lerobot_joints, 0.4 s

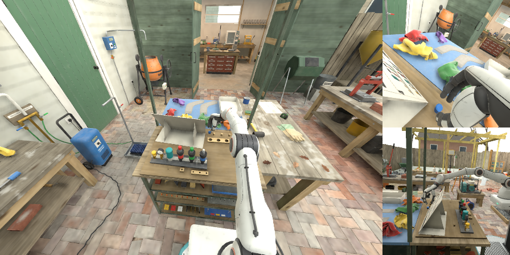R joints 1 68 41 19 47 -44, 920 87 84, -4 20 -98, 96 26 2, 35, tips 21 38 177, 34 95 178, 9 95 178, -14 57 94, -30 55 84. Torso joints 565. Base. Head 6 40. Camera 28 166 822, 76 9 -64, 11 -99 0
{"j1.pos": 1.4, "j2.pos": 68.1, "j3.pos": 40.9, "j4.pos": 18.6, "j5.pos": 46.5, "j6.pos": -43.5, "grip.pos": 26, "thumb_x.pos": 21.2, "thumb_y.pos": 38.2, "thumb_z.pos": 176.6, "index_x.pos": 34.0, "index_y.pos": 94.8, "index_z.pos": 178.2, "middle_x.pos": 9.3, "middle_y.pos": 95.1, "middle_z.pos": 177.7, "ring_x.pos": -13.7, "ring_y.pos": 57.3, "ring_z.pos": 93.8, "little_x.pos": -30.5, "little_y.pos": 55.4, "little_z.pos": 84.4, "t1.pos": 565.0, "forward.pos": 0.0, "left.pos": 0.0, "turn_left.pos": 0.0, "pan.pos": 6.4, "tilt.pos": 39.7}

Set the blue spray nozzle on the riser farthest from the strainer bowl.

{"j1.pos": 0.9, "j2.pos": 72.5, "j3.pos": 34.6, "j4.pos": 18.0, "j5.pos": 47.5, "j6.pos": -42.9, "grip.pos": 26, "thumb_x.pos": 21.3, "thumb_y.pos": 38.0, "thumb_z.pos": 176.6, "index_x.pos": 34.1, "index_y.pos": 94.0, "index_z.pos": 178.2, "middle_x.pos": 9.3, "middle_y.pos": 95.2, "middle_z.pos": 177.6, "ring_x.pos": -13.7, "ring_y.pos": 57.3, "ring_z.pos": 93.8, "little_x.pos": -30.2, "little_y.pos": 55.5, "little_z.pos": 84.6, "t1.pos": 565.0, "forward.pos": 0.1, "left.pos": 0.2, "turn_left.pos": 0.0, "pan.pos": 6.4, "tilt.pos": 39.7}
